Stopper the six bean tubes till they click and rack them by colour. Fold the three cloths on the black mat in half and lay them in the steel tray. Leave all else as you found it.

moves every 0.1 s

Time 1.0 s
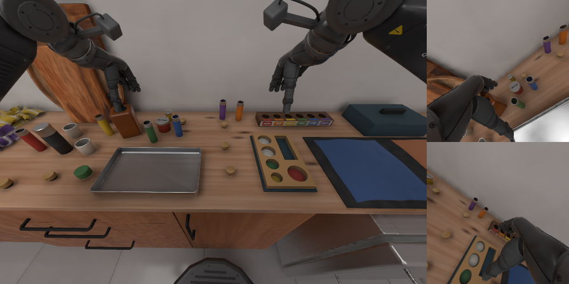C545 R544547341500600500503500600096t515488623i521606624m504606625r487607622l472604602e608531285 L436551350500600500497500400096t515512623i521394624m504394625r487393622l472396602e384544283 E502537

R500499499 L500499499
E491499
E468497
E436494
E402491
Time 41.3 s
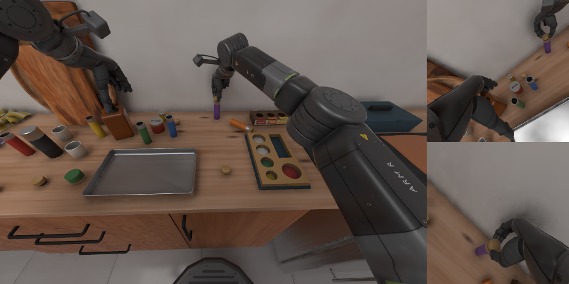C545 R504575397500600500478500598022t516528624i524566625m506564626r490543556l478542551e553542309 L432550347500600500501500400096t515512623i521394624m504394625r487393622l472396602e382544278 E500537

R501499498
hold
hold
R501500499
R501501498
R501501498
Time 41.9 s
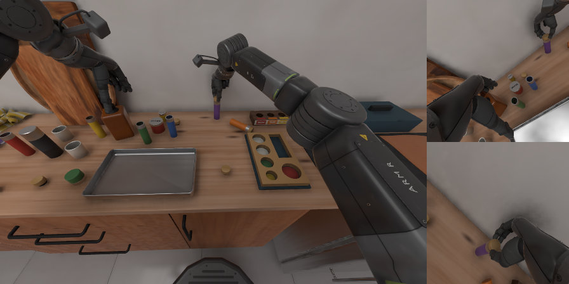C545 R504576397500600500478500598022t516528624i524566625m506564625r490543556l478542551e553542309 L432550347500600500501500400096t515512623i521394624m504394625r487393622l472396602e382544278 E500537

hold
hold
R501502499
R501503499
hold
hold
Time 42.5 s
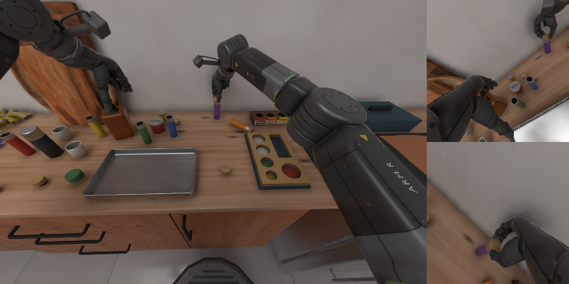C545 R504576398500600500478500598022t516528624i524566625m506564625r490543556l478542551e553542309 L432550347500600500501500400096t515512623i521394624m504394625r487393622l472396602e382544278 E500537

hold
hold
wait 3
R501501498t500507498i500496499m500497499
R501499498t500501500i500499500m500499500
Rt500499500i500501500m500501500
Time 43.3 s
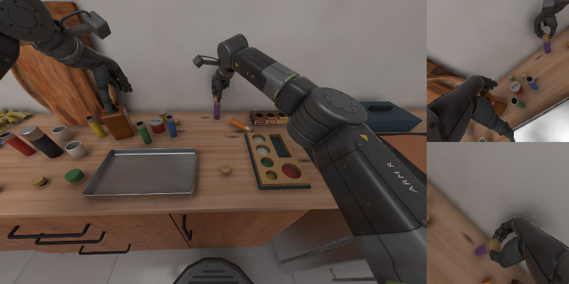C545 R504576397500600500478500598023t516527625i524566626m506564625r490543556l478542551e553542309 L432550347500600500501500400096t515512623i521394624m504394625r487393622l472396602e382544278 E500537

Rt500499500i500502500m500502500
Rt500499500i500503500m500503500
R501498499t500498500i500503500m500503500
R501496499t500494500i500506500m500507500r500498502l500499501
R501494498r500499504l501498505
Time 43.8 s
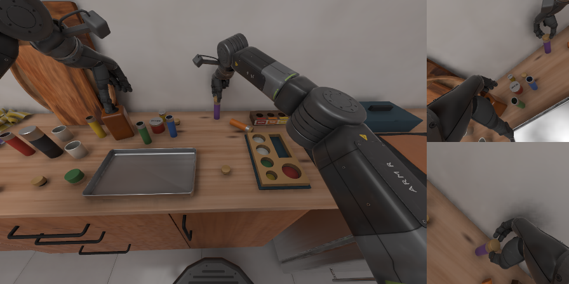C545 R504575397500600500478500598034t515522625i524572626m506571625r490542557l478541552e553542309 L432550347500600500501500400096t515512623i521394624m504394625r487393622l472396602e382544278 E500537

R501490498r500497505l500499504
R501486498r500499506l500499503
R501484498l500500502
R501484498r500501503
R501487499r500500502l500500502
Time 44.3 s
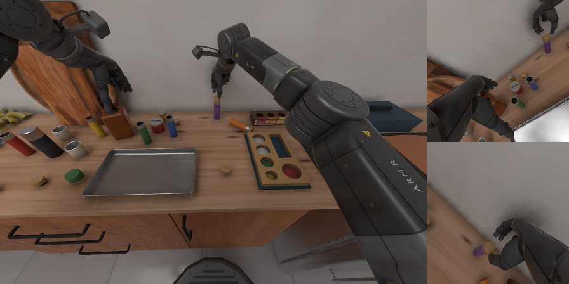C545 R504569397500600500478500598039t515520625i524574626m506573625r490541564l478540556e551539308 L432550347500600500501500400096t515512623i521394624m504394625r487393622l472396602e382544278 E500537

R501491499r500500502
Rl500500502
hold
R501499498l501500501
hold
Rl501499501
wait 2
Rt515506500i500510500m500505501r500500501
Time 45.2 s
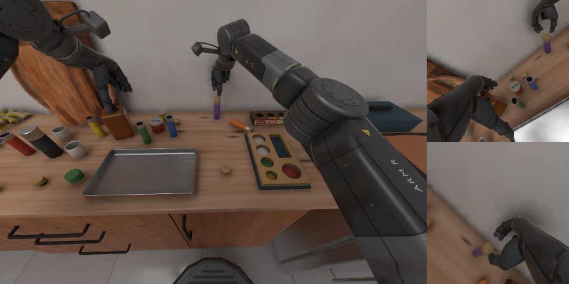C545 R504568397500600500478500598039t515520625i524574626m506573625r490540566l479539560e549538308 L432550347500600500501500400096t515512623i521394624m504394625r487393622l472396602e382544278 E500537

Rt541527492i502532496m500526503r500498514l500499504
Rt550547477i502554483m499551497r496523546l496508529
Rt533561461i502550477m498562482r492574547l486541544
Rt503558457i501534478m498552475r492603510l479577521
Rt487538471i501527480m499542475r496577483l485569497
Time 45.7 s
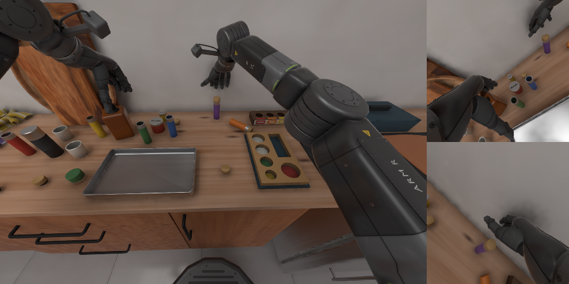C544 R504569396500600498478502598017t572586586i526620616m505616627r483610619l463580605e550538309 L432550347500600500501500400096t515512623i521394624m504394625r487393622l472396602e382544280 E500537

Rt490514490i500513491m499527485r501525487l495532489
Rt497499502i497501500m499515491r501517489l499509494
Rt497485511i493477513m498479501r501496500l500497502
R501495512504499500500t487472514i490447515m499437483r504449496l507464510
Rt475461508i493435508m500431458r506427463l514435490
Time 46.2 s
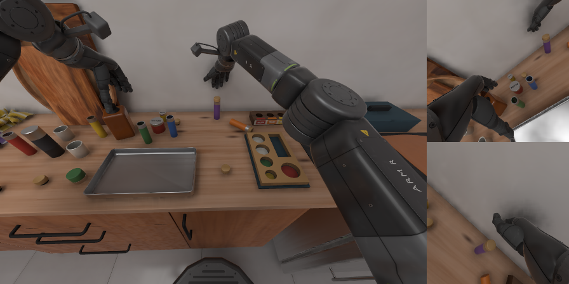C545 R504568397500600499480501598000t555587587i518600626m504590625r485597621l462600601e549538309 L432550347500600500501500400096t515512623i521394624m504394625r487393622l472396602e382544279 E500537

R501499502t468459495i499450499m502454453r505444450l515439466
Rt476471492i501477497r502479459l504467461
Rt488486494r501497484
Rt495497497i500497499m500499494r501499493l503499493
Rt498497499i500496499l502500495
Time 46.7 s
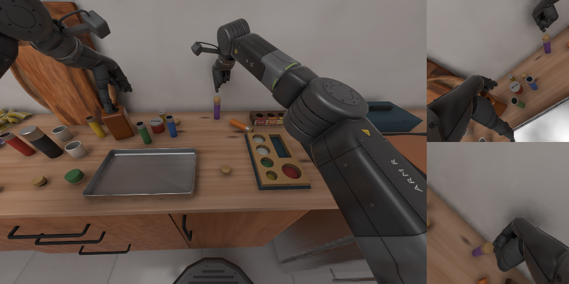C545 R504568397500600500479500598000t523547581i517551625m506544577r490540569l477538564e549537308 L432550347500600500501500400096t515512623i521394624m504394625r487393622l472396602e382544278 E500537

hold
hold
Rl500500499
hold
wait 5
R502500498
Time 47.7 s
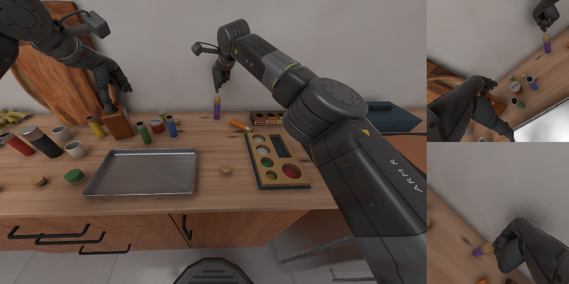C545 R504568397500600500479500598000t522544581i517548625m506543574r490540567l478538560e549538308 L432550347500600500501500400096t515512623i521394624m504394625r487393622l472396602e382544278 E500537

R502502498
R502504498
R502505499
R502505499
R502506498
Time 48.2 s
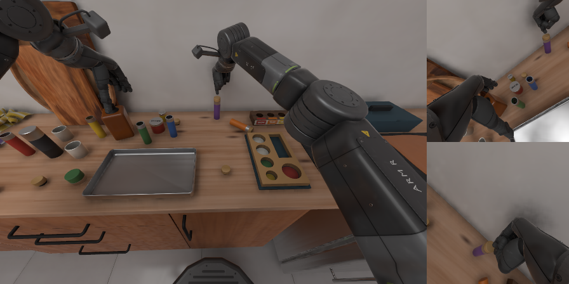C545 R504570397500600500479500598000t522544581i517548625m506543574r490540567l478538560e550539308 L432550347500600500501500400096t515512623i521394624m504394625r487393622l472396602e382544278 E500537

R501505498
R501505498
R500503498
R501503498
hold
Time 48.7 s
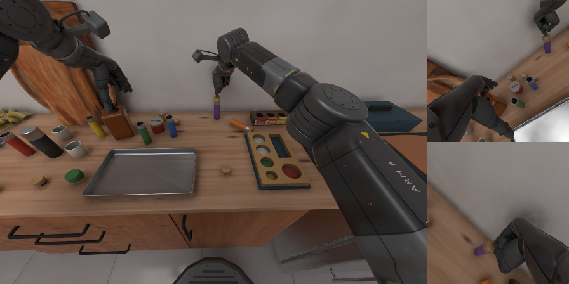C545 R504573397500600500479500598000t522544581i517548625m506543574r490540567l478538560e552540308 L432550347500600500501500400096t515512623i521394624m504394625r487393622l472396602e382544278 E500537

hold
hold
R501501499
R501502499
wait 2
R502504498i500501500
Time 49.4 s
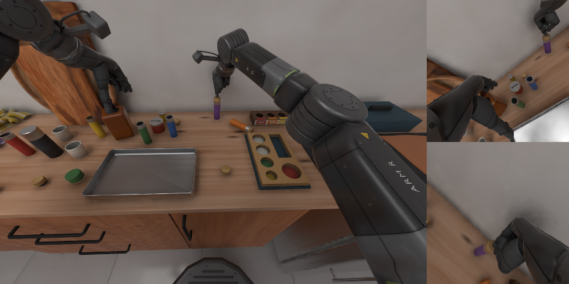C545 R504573397500600500479500598000t522544581i517547624m506543574r490540567l478538560e552540309 L432550347500600500501500400096t515512623i521394624m504394625r487393622l472396602e382544278 E500537

R502505498
hold
hold
R501505499
Ri499506502
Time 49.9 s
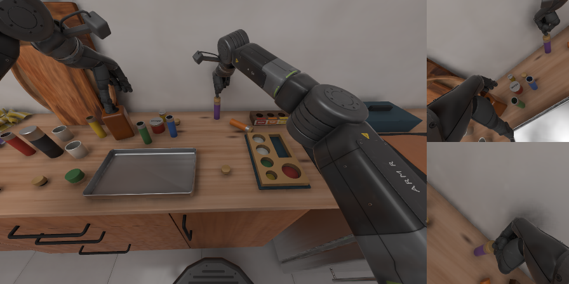C545 R504573398500600500479500598000t521543581i518545623m506543574r490540567l478538560e552541309 L432550347500600500501500400096t515512623i521394624m504394625r487393622l472396602e382544278 E500537

R501506498
R501507498i499504501
Ri499505501
hold
hold
R502508498
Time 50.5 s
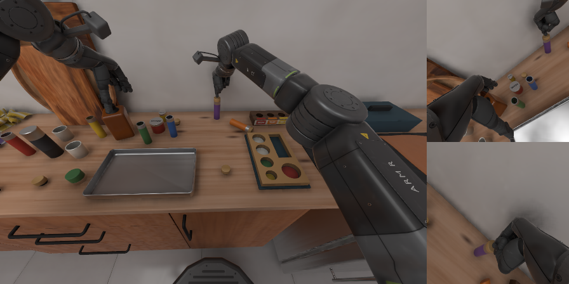C545 R504573398499600501479499598000t522543581i518546624m506543574r490540567l478538560e552541309 L432550347500600500501500400096t515512623i521394624m504394625r487393622l472396602e382544279 E500537

R502509498
R502510498i499506502
hold
Ri499506502
R502511499
hold
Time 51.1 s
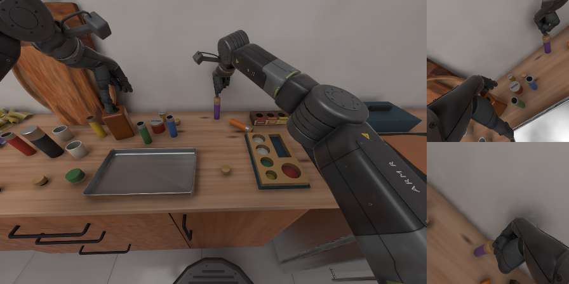C545 R504573398499600501479499598000t522544581i517547624m506543574r490540567l478538560e553541309 L432550347500600500501500400096t515512623i521394624m504394625r487393622l472396602e382544279 E500537

hold
R501512499i499506502
R501514499
hold
Ri499507502
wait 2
